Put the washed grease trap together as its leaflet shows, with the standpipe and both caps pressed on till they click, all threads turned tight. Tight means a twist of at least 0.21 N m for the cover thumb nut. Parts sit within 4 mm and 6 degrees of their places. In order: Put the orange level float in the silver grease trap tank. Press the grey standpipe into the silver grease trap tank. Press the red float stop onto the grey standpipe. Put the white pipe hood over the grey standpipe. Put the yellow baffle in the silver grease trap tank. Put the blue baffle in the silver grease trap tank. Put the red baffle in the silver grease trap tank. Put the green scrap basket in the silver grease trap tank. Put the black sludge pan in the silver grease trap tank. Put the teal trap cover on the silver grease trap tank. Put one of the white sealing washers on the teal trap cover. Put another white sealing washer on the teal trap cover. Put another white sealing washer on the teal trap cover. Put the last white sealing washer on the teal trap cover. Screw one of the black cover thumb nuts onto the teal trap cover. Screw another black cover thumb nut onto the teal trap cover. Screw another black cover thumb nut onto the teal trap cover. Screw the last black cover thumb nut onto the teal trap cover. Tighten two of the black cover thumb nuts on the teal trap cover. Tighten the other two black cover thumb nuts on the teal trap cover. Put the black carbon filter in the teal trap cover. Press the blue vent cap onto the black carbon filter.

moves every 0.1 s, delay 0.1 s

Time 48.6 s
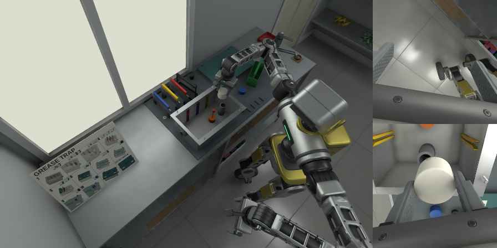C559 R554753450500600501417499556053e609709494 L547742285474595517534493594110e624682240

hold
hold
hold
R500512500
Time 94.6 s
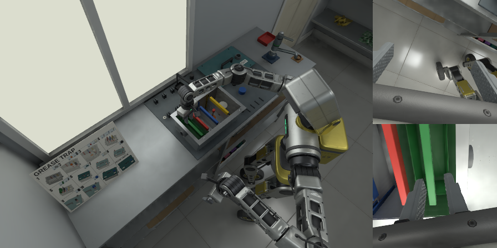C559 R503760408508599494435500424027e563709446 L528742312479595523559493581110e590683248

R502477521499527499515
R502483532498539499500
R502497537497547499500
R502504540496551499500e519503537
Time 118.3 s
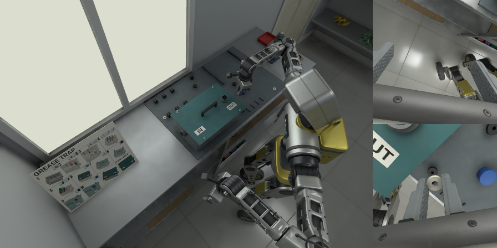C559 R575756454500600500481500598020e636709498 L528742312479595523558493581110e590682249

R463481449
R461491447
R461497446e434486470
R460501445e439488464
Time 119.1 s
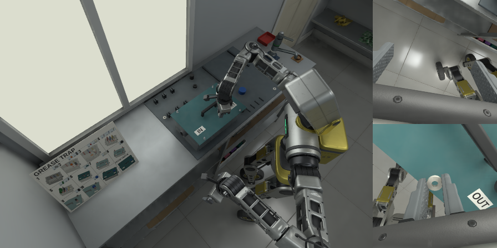C559 R542750409501600501481499598020e580698474 L528742312479595523558493581110e590682249

R463504450
R464503453
R468503459
R480502475
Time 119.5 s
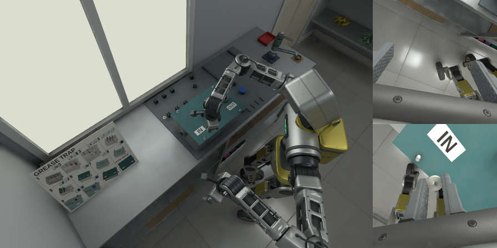C559 R527751387501600501481500598020e565698451 L528742312479595523558493581110e590682249

R492501491
hold
hold
hold
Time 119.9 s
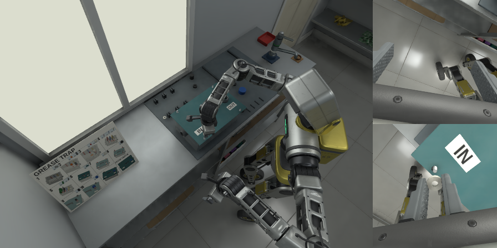C559 R524751383500600500481500598020e563699443 L528742313479595523558493581110e590682249

hold
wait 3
R500501501
hold
hold
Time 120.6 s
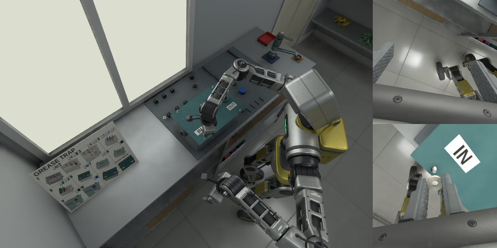C559 R524752383500600500481500598020e563699444 L528742312479595523558493581110e590682249

hold
R500508500
R500516500e499505500
R500518500e499506500
R500516499e499507500
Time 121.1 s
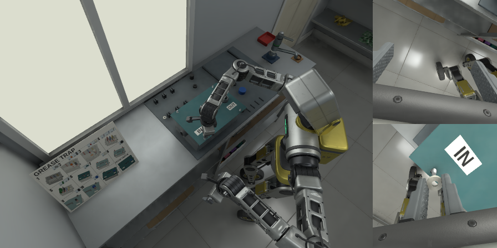C559 R524755383500600500481500598020e563700444 L528742312479595523558493581110e590682249

R500515499e499506499
R500512500e500505501
R500507501
hold
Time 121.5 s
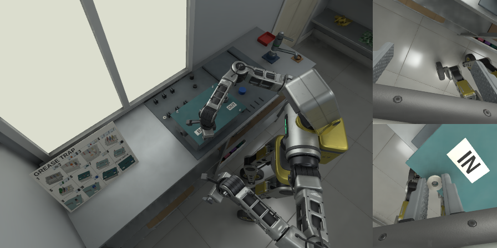C559 R524761383500600500481500598020e562703444 L528742312480595523558493581110e590682249

hold
R500500500
hold
R500503500
R500507500
R500506500
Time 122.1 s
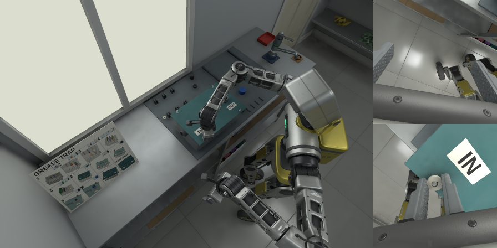C559 R524762383500600500481500598020e562704444 L528742312479595523558493581110e590682249

R500503500500500500516
hold
hold
hold
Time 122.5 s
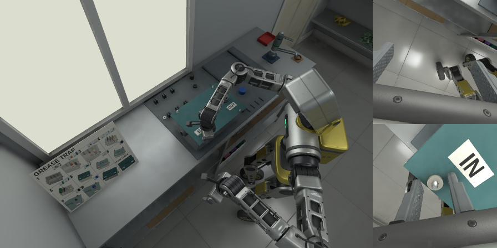C559 R524764383500600500481500598036e562705444 L528742312479595523558493581110e590682249

R501498502
R507483510
R516469520
R526477532
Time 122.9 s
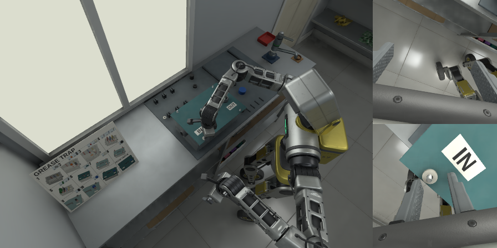C559 R526759386500600500481500598036e563703446 L528742312480595523558493581110e590682249

R532494542
R533503544e526499545
R530505539e526499538
R519504523
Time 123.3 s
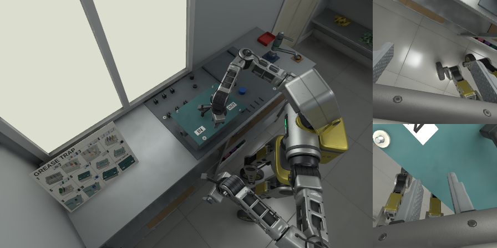C559 R539756403500600500481500598036e572700464 L528742313479595523559493581110e590682249

hold
hold
hold
hold
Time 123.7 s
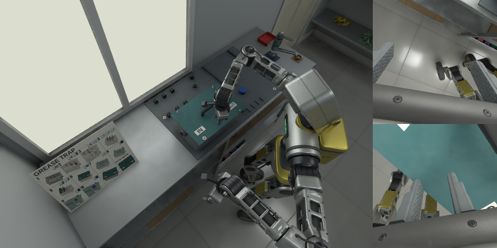C559 R542757407500600500481500598036e577701470 L528742312479595523558493581110e590682249

hold
R500500500 B500500495
B500500482
L500500501 B500500465
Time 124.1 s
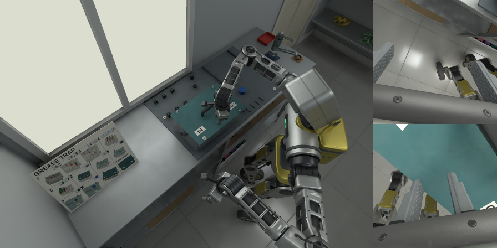C559 R543757408500600500482500598036e577701470 L528742313480595524559493580110e589682249

B500500450
R501500501 B500500440
R501500501 L500500501 B500500438
B500500444
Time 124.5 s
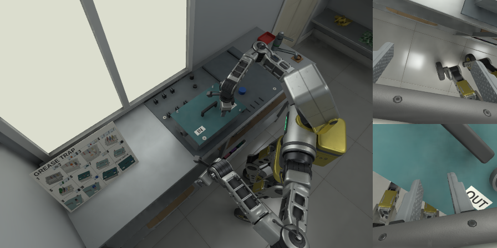C559 R550757422500600500497500600036e592701478 L521742331484595526571493570110e574682256

B500500456
B500500472
R499500499 L500500498
hold
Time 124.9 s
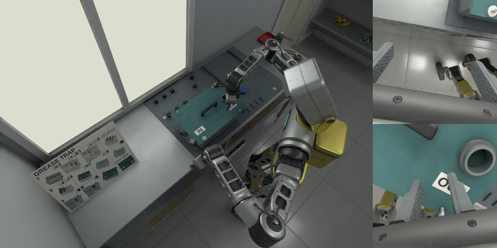C559 R557757432500600500509500600036e608701483 L518742345487595528579493561110e559682266

hold
hold
R500500500
hold
hold
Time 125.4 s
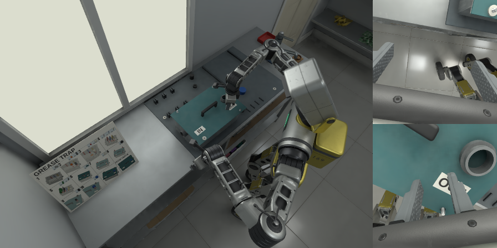C559 R557757431500600500508500600036e607701483 L518742344487595528578493562110e559682266

R508485512
R517474526500500500507
R527487540
R535508548
